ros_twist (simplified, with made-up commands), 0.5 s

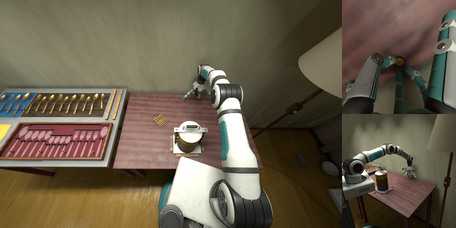R 742 230 44, 0 0 -100, 94 34 0, 31, tips 0 -24 147, 113 -37 129, 13 19 147, -14 19 147, -112 -37 130. Base. Camera 10 211 847, 51 17 -84, 32 -95 0

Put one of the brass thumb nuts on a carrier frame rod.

twist: {linear: {x: 0.002, y: 0.000, z: -0.045}, angular: {x: 0.00, y: 0.00, z: 0.00}}
gripper: {position: 0.031}
thumb: {thumb_x: 0.000, thumb_y: 0.000, thumb_z: 0.000}
index: {index_x: 0.000, index_y: 0.000, index_z: 0.000}
middle: {middle_x: 0.000, middle_y: 0.000, middle_z: 0.000}
ring: {ring_x: 0.000, ring_y: 0.000, ring_z: 0.000}
little: {little_x: 0.000, little_y: 0.000, little_z: 0.000}
cmd_vel: {linear: {x: 0.000, y: 0.000}, angular: {z: 0.000}}
